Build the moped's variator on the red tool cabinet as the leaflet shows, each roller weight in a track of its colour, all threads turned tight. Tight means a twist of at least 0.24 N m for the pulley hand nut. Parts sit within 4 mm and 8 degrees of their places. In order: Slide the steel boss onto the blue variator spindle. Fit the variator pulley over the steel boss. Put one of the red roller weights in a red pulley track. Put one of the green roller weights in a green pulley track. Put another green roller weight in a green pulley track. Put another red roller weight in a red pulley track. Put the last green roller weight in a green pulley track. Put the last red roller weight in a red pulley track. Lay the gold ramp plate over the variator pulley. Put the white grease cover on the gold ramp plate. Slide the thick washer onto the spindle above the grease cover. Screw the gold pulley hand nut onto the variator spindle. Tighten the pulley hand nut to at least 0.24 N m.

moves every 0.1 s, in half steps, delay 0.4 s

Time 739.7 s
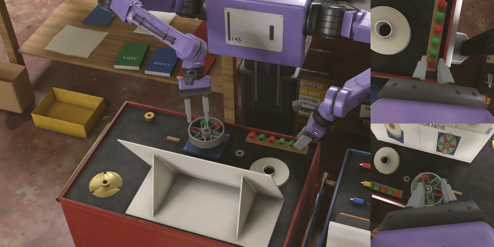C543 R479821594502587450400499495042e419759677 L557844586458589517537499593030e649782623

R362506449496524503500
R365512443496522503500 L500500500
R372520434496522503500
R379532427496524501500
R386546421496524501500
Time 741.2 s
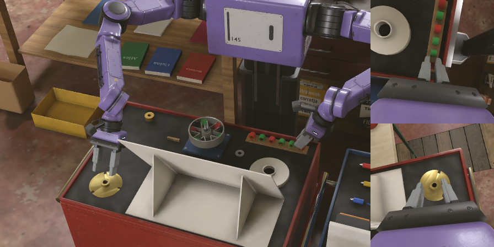C543 R409838559478583449408500540045e417775670 L557844586458589517537500593015e650782623

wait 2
L492474501
L482444503500500502500
L466412505
L449396510501500504500
L425398514503500504500
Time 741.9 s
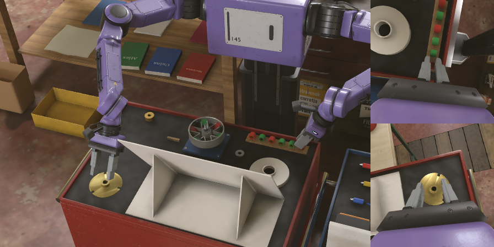C543 R408839557477583449409500541045e419776668 L557844586458589516537500593015e649782623

L404414518503500504500
L386442521503500504500
L372464523501500506500
L366484524501500506500
L364492526501500506500
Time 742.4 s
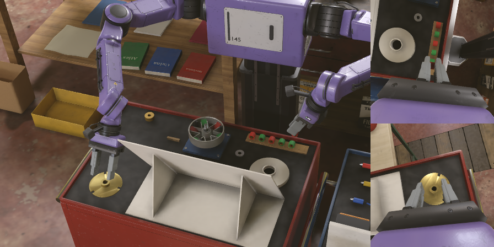C543 R408839557477583449409500541045e419776668 L550828587456588517536500593015e646776621

L364498524501500506500
L362498524501500508500
L362500526
L362500524501500506500
L364500524501500506500
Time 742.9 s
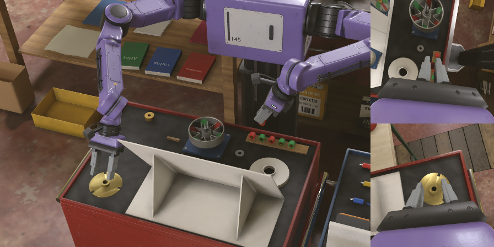C543 R408839557477583449409500541045e419776668 L524820592455587518537500593015e629766609

L366504524501500506500
L384524521501498506500
L408542517501498506500
L443552509
L472548503501500504500
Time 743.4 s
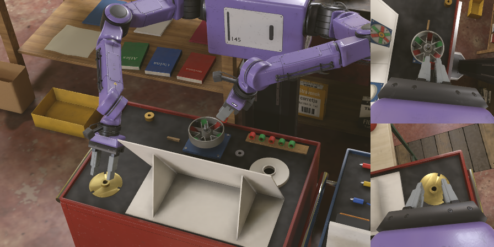C543 R408839557477583449409500541045e419776668 L496820597452586519537500593015e604762601

L492532499
L500518500500500502500
hold
hold
L500500500
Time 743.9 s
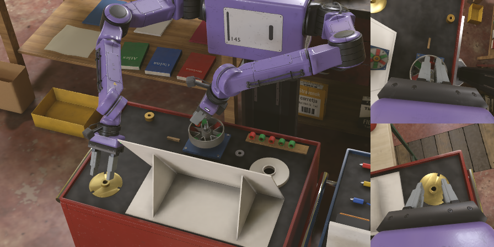C543 R407839557477583449409500541045e419776668 L478827600450584520537500593015e588766598

hold
L502502500
L500508500
L500514500500498500500
L500520500
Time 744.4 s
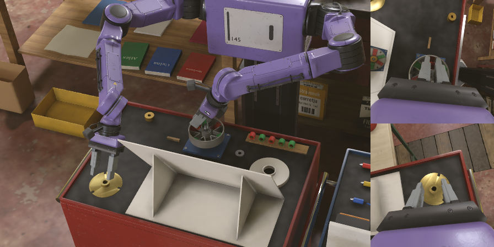C543 R408839557477583449409500541045e419776668 L478829600449584520537500593015e588768598

L500522500
L500520500
L500516500
hold
hold
hold
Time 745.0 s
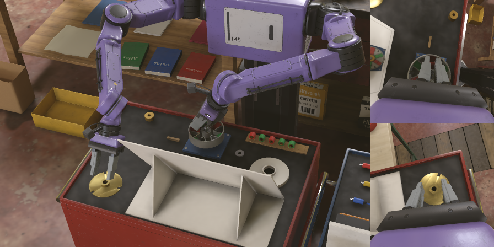C543 R408839557477583449409500541045e419776668 L478832600449584520536500593015e588769597

hold
L500500500500500500510
L500500500500500500503
L500484502e501486504
L500458502
L514432498
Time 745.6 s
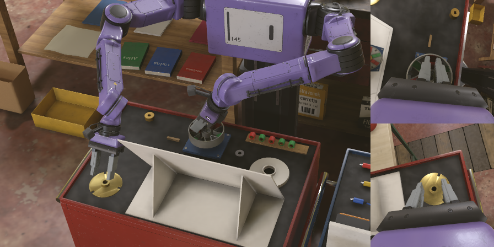C543 R408839557477583449409500541045e419776668 L478834600449584520536500593015e588770597

L538416494500500498500
L571426490497502496504
L601452486497502494500
L623480482499502494506
L632498478499500494500
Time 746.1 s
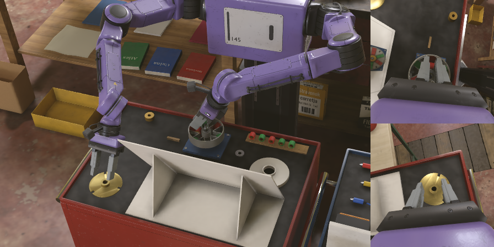C543 R408839557477583449409500541045e419776668 L478830600449584520536500593018e589767598

L636504478
L637510480499500494500
L637516482499502494500
L635524482499502494500
L633536480499502494503
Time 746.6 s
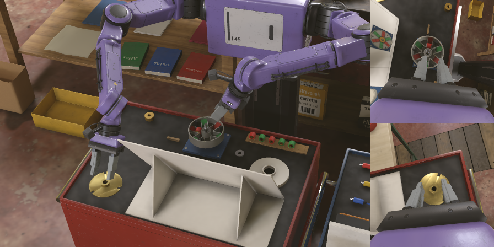C543 R408839557477583449409500541045e419776668 L498819597451585518536501593028e607763601

L629548481499500494500
L621556482499500492500
L609560484
L591556487499502494500
L567546491
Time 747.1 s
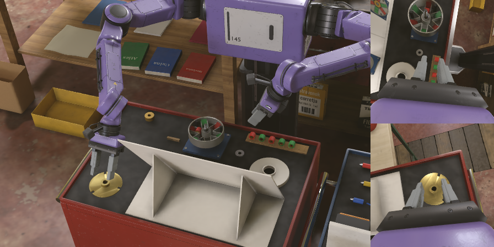C543 R408839557477583449409500541045e419776668 L523822593454587518537501593029e631768609

L544530495
L522518496
hold
hold
hold
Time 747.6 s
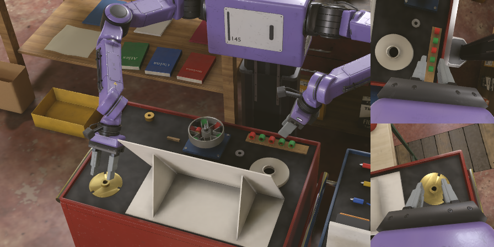C543 R408839557477583449409500541045e419776668 L547834589456588517537500593031e645777619

hold
L500522500
L500544500
L500552502
L502542500
L502524500
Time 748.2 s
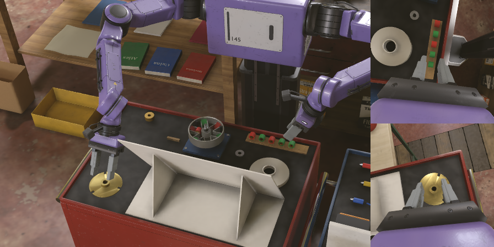C543 R408839557477583449409500541045e419776668 L550836589457589517537500593031e646778620

hold
hold
L500500502500500498478
hold
hold
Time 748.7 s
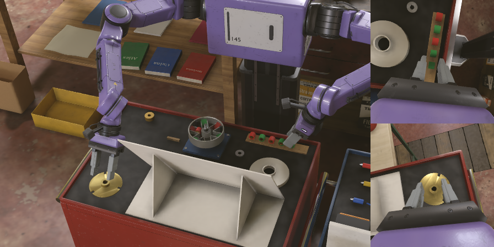C543 R408839557477583449409500541045e419776668 L550844589457589517537500593031e646779619

hold
L500500500
hold
hold
L490472502
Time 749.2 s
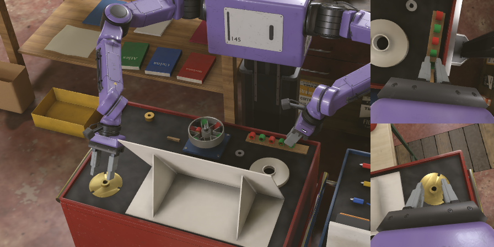C543 R408839557477583449409500541045e419776668 L550844589458589517537500593015e646779619

L480442501500498502500
L462410504
L446394507
L422398509500500502500
L401416512501500504500
L381444513
L368468513503500504500
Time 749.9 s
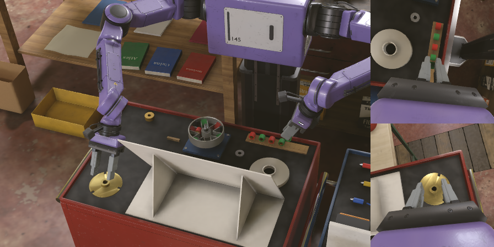C543 R408839557477583449409500541045e419776668 L546835589457589517536500593015e645777618

L363486514503500504500
L361494515501500506500
L359498517
L363502514e379482469
L377520514501498504500
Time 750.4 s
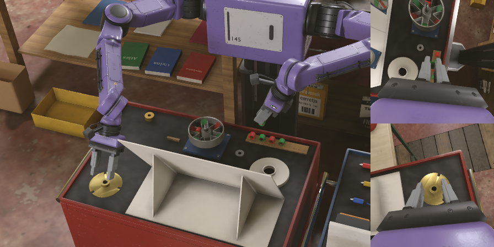C543 R408839557477583449409500541045e419776668 L524821591457588518537499593015e630766610

L400542510501498504500
L436552506
L470550501501500504500
L492534499
hold
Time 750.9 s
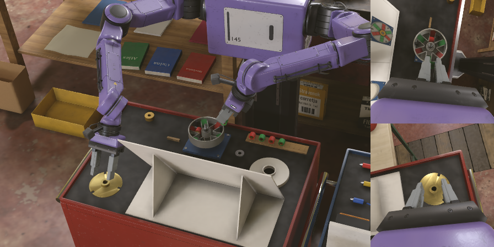C543 R408839557477583449409500541045e419776668 L496822594455588518537499593015e605762601

hold
hold
hold
L500508500500502500500
L500512500500504500500
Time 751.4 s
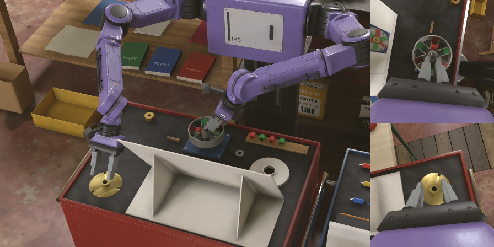C543 R408839557477583449409500541045e419776668 L491829595454587519537499593015e597765599

L500518500
L500520500
L500522500
L500520500
hold
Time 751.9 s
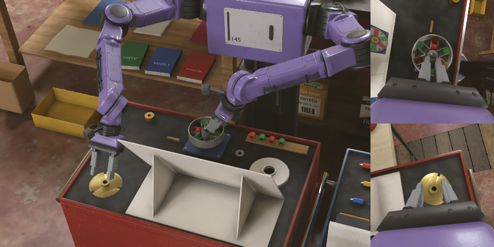C543 R408839557477583449409500541045e419776668 L490831595454587519538500593015e597766598

L500506500
hold
hold
hold
L500500500500500500510
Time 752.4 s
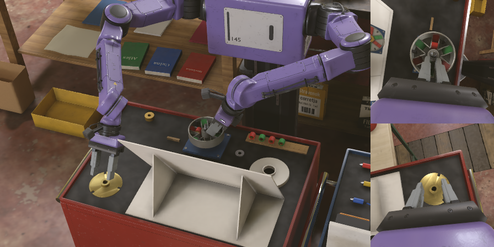C543 R408839557477583449409500541045e419776668 L490834595454587520538499592015e597768598

L500500500500500500503
L500484500
L500454500
L516428499
L542414499498500498500
L577428498498500498506
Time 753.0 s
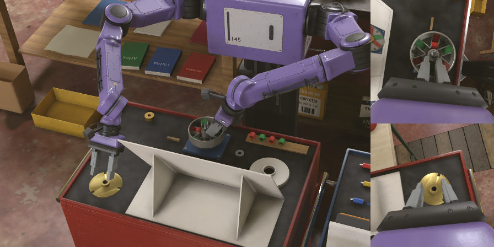C543 R408839557477583449409500541045e419776668 L490835595454587519538500592018e597768598

L609456495
L631486493499500496513
L640508491
L638526492
L635544492501500496500
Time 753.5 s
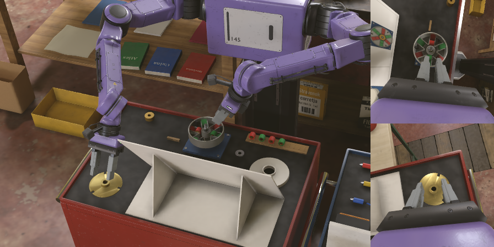C543 R407839557477583449409500541045e419776668 L498821595454587518538501593024e603763600

L625558494499498494500
L615568496
L593566497
L568556497
L542538499
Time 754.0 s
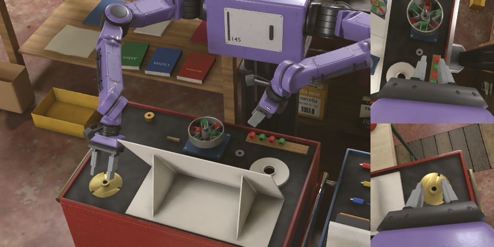C543 R408839557477583449409500541045e419776668 L526824593455588518538500593031e628767608

L522520498
hold
L502504502500500498500
hold
L500500500
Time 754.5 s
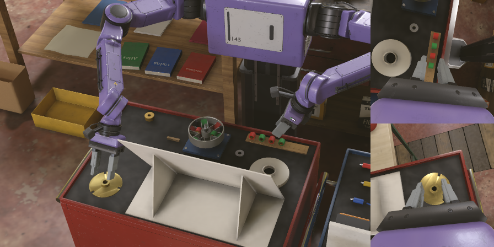C543 R408839557477583449409500541045e419776668 L542835592456588517537500593031e642775616

L500502500
L500522500
L500544500
L500550500
L502542500
